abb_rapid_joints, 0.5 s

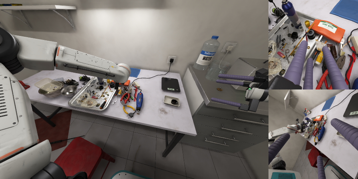R joints 160 96 40 116 -18 -61 154, 545 -288 1053, 44 87 -24, 87 -48 -13, 116. L joints 143 35 36 115 -83 -85 -39, 668 293 905, 58 47 -67, 67 -74 5, 44. Torso joints 546. Camera 137 18 1313, 74 17 -65, 23 -97 0
T_ROB_R: MoveAbsJ [159.8,96.4,40.1,115.9,-18.4,-60.9,154.4], vmax, fine, tool0;
T_ROB_R: g_MoveTo 116.0;
T_ROB_L: MoveAbsJ [142.6,34.8,36.4,115.2,-82.9,-84.9,-38.9], vmax, fine, tool0;
T_ROB_L: g_MoveTo 44.5;
Set_torso [546.3];

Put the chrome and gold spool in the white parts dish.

T_ROB_R: MoveAbsJ [159.8,96.3,40.1,115.9,-18.3,-61.0,154.4], vmax, fine, tool0;
T_ROB_L: MoveAbsJ [143.8,34.9,27.8,107.0,-65.5,-94.3,-38.9], vmax, fine, tool0;
